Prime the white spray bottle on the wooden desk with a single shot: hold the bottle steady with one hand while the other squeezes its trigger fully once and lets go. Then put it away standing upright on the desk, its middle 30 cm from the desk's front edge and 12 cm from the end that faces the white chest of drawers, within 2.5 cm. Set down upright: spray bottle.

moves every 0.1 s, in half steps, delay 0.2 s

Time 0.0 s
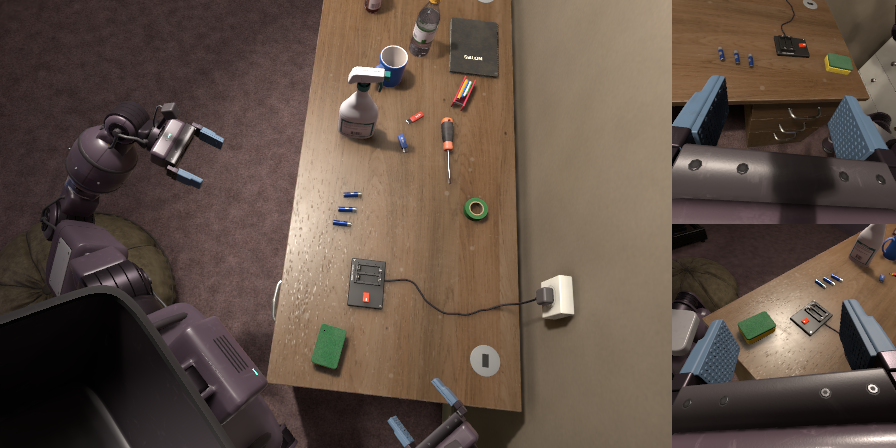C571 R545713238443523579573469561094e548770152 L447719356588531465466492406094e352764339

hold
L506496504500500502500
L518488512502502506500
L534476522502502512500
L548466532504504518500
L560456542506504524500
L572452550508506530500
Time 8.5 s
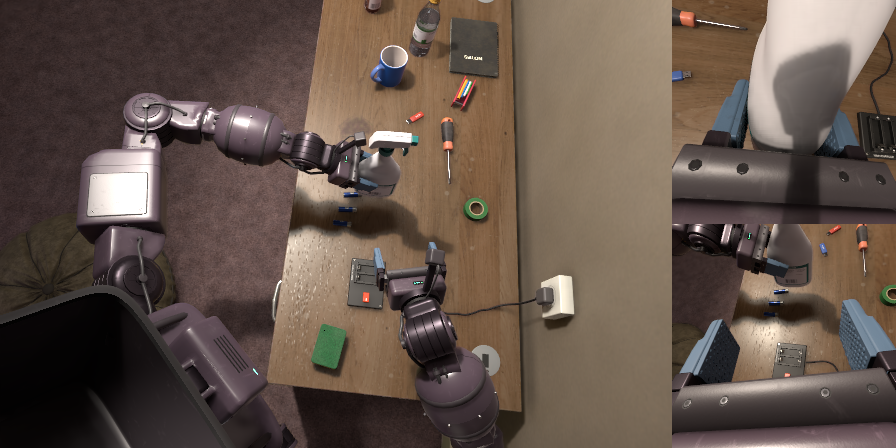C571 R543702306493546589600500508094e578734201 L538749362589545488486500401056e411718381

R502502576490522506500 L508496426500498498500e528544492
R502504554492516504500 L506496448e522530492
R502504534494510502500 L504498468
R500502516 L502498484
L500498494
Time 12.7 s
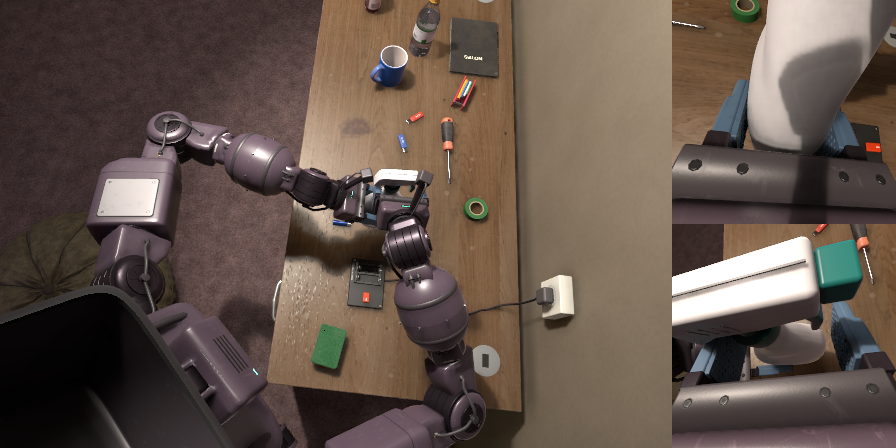C571 R545717342504554584600506492079e570736233 L541749342589545489488500401056e419732379

R496492468
R496484450
R496476434
R494460422
R494442416 L500496496
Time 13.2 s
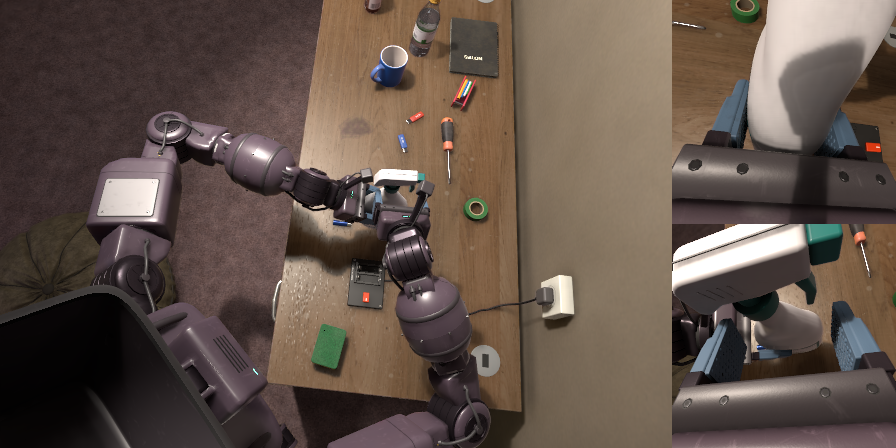C571 R545715335504554584600506492079e571736228 L541749342589544489488500401056e419732379

R498426420500502500500 L500496484500502498500
R506418426498506498500 L502496466500504498500
R514418430496510496500 L506498444500508500500
R520420428494510496500 L510498422500514500500
R526422426494510496500 L512496402500520498500e550518490
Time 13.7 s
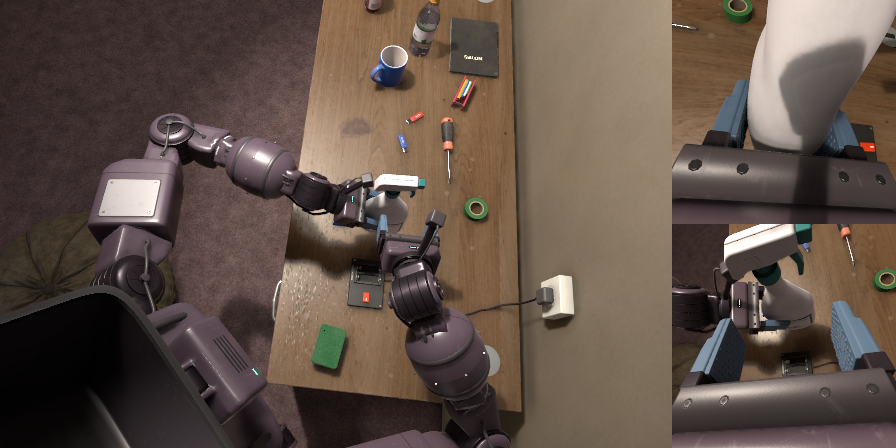C571 R545699315507554584599505489079e577728218 L541749338589544488486500401056e420733379

R530424426496510496500 L512496390498524498500e558516488
R526434434496510496500 L514496384498528498500e564514484
R524446444 L514498382500530500500
R516460460498504498500 L512498382500532498500
R512474472 L512502382498532498500
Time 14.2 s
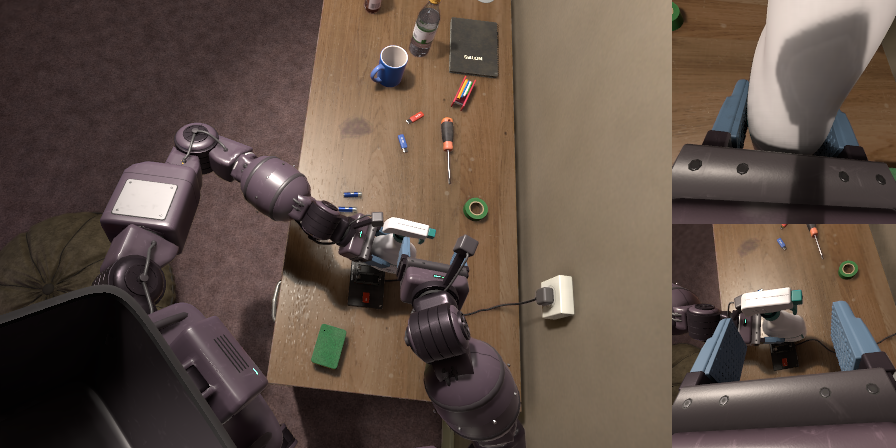C571 R551681298515557581598501481079e581715208 L544749312585544471467500406056e432738376

R506486488 L512506384498532500500e572512470
L512510386498530500500e574508468
L510520390500528498500e570514462
L510536398498524498500e560528458
R500500500 L508548418498518498500e544534460
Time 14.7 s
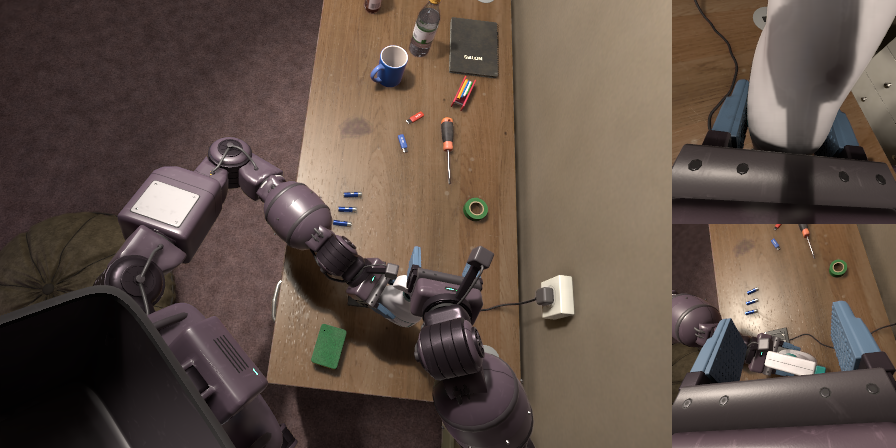C571 R553676293517557580598500479079e582710204 L548752283574544449443500418056e451742369

L506554442498512500500
L502552470500506500500
L502544486
L500534496
L498526498
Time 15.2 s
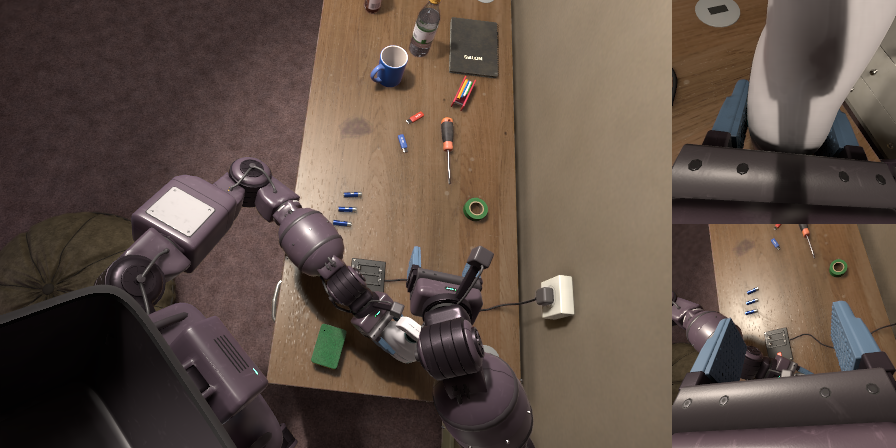C571 R553677293517557580598500479079e582710205 L549764267567544440433500425056e461749360

L498518500
L500510500
L500512500
hold
hold
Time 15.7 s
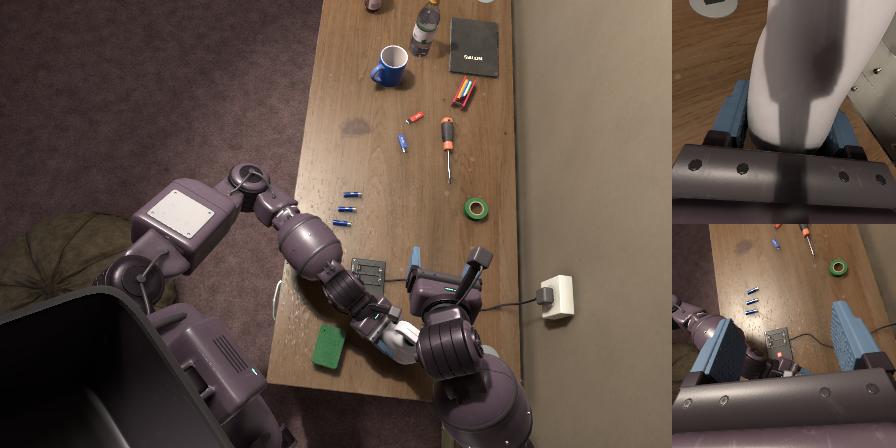C571 R553676293517557580598500479079e582710204 L549768266567543440433500425056e460753358

hold
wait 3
R500496500
hold
hold
hold
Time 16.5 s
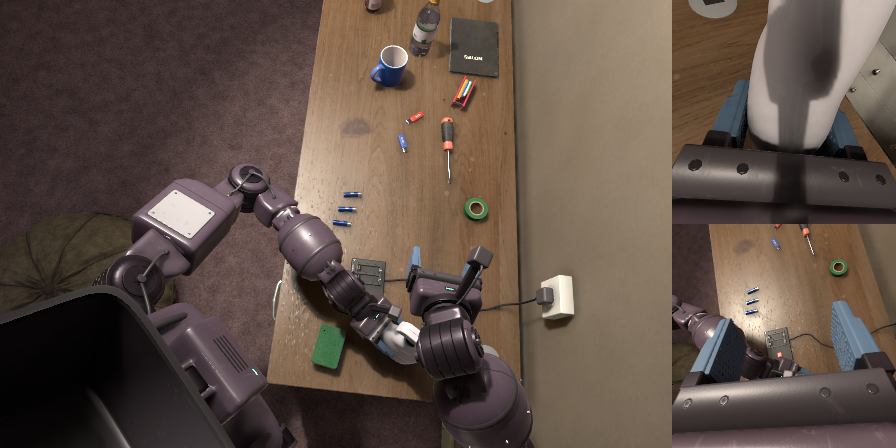C571 R553676293517557580598500480079e582711204 L549769266567543440433500425056e460754358

L498510502502500502538
hold
L498508502
L498508504
L496506504
L496498504
L488494510
L480494518
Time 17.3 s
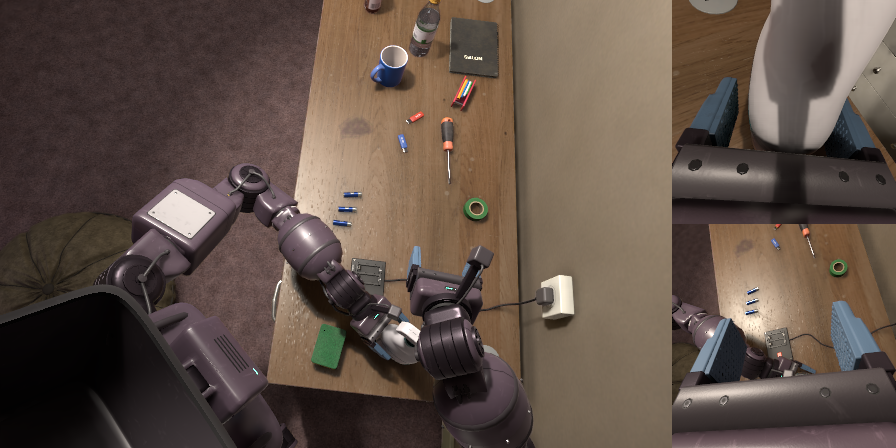C571 R553676293517557580598500480079e582710205 L549770266567544440433500425084e459754358

L466486532e466476532
L454478540e454466542
L442466550
L436462554
L442462552
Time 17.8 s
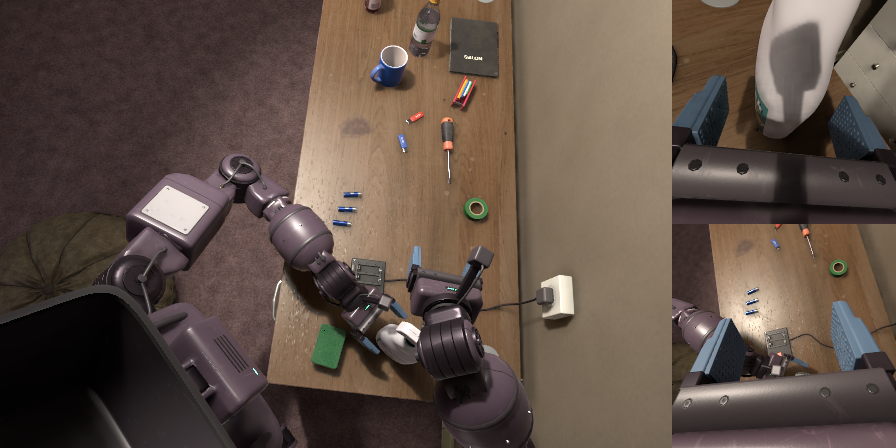C571 R553676293517557580598500480079e582710205 L543766272567544440434500425094e453750364

L452464542e448448538
L466472530
L478480520
L488492510
hold
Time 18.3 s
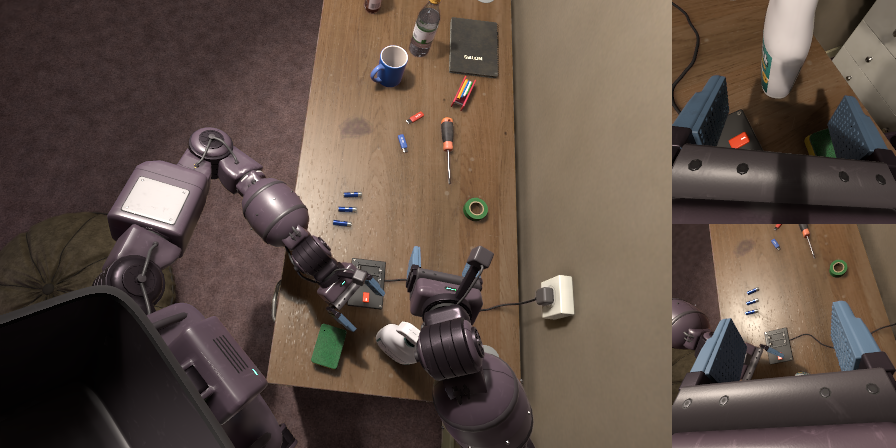C571 R553676293517557580598500480079e582710204 L530757284567544440434500425094e439738374

hold
hold
hold
hold
hold
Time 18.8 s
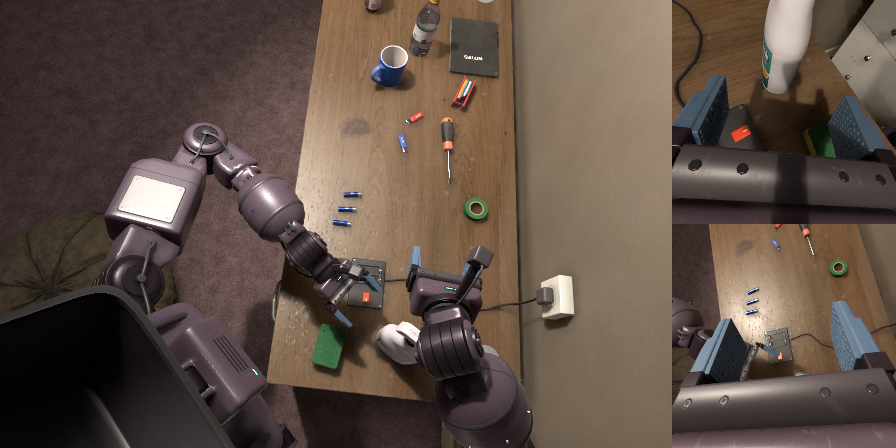C571 R553676293517557580598500480079e582710205 L528756285567544440434499425094e437737375

hold
hold
hold
hold
hold
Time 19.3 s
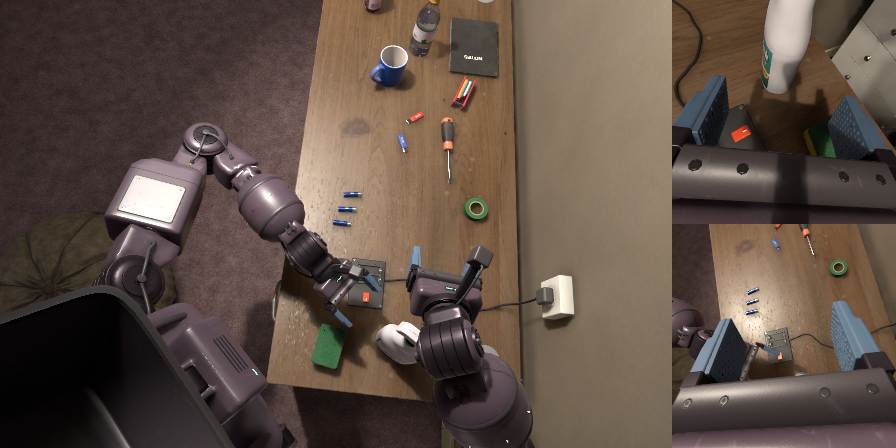C571 R553676293517557580598500480079e582710205 L528756285567544440434499425094e437737375

done
